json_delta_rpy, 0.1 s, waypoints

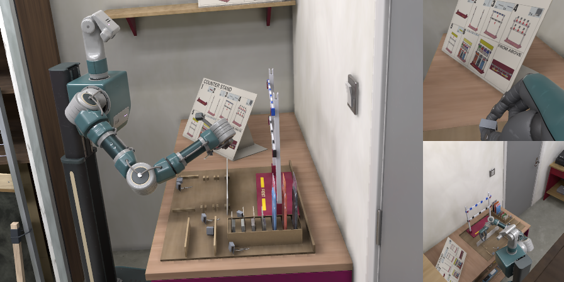R 452 57 140, -55 23 -80, 19 97 15, 1, tips 15 36 124, 16 57 125, 7 45 63, -10 42 56, -22 42 51. Base. Camera 1059 -1730 903, -30 88 -36, 95 29 -8

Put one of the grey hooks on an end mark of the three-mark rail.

{"arm": {"position": {"x": 25.6, "y": -4.1, "z": 18.4}, "rotation": {"roll": -0.5, "pitch": -0.1, "yaw": -9.5}, "grip": 0.00, "thumb": {"thumb_x": 1.3, "thumb_y": 13.5, "thumb_z": -4.4}, "index": {"index_x": 1.8, "index_y": -13.4, "index_z": -4.7}, "middle": {"middle_x": -0.1, "middle_y": -0.6, "middle_z": 0.5}, "ring": {"ring_x": 0.2, "ring_y": -0.1, "ring_z": 0.1}, "little": {"little_x": 0.6, "little_y": -0.4, "little_z": 0.3}}, "base": {"forward": 0.0, "left": 0.2, "turn_left": 0.0}}
